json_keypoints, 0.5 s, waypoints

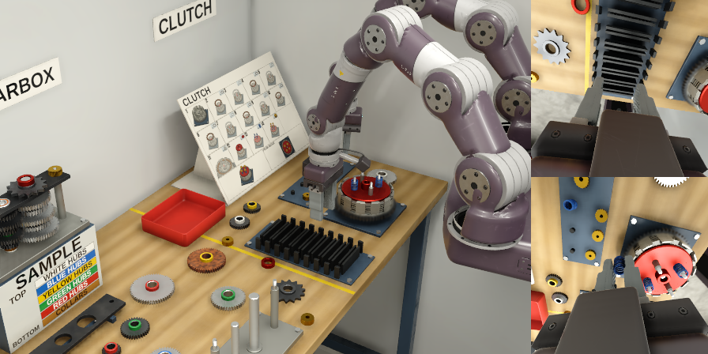R 481 -257 134, 1 0 -100, -96 -27 -1, 17. L 427 14 135, -1 0 -100, -14 -99 0, 45. Base. Camera -35 1343 1019, 36 -79 -50, -91 -41 0
{"right": {"points": [479.6, -256.9, 254.2, 498.7, -252.0, 134.4, 463.4, -261.8, 134.0]}, "left": {"points": [428.2, 13.7, 255.1, 422.5, -18.5, 135.2, 431.5, 46.0, 135.1]}, "base": [0.0, 0.0, 0.000]}

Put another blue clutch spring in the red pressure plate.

{"right": {"points": [413.2, -240.9, 261.3, 428.0, -236.0, 141.3, 398.6, -245.2, 141.3]}, "left": {"points": [427.3, 14.0, 255.2, 422.3, -18.4, 135.3, 431.8, 46.0, 135.2]}, "base": [-0.2, -0.1, 0.000]}
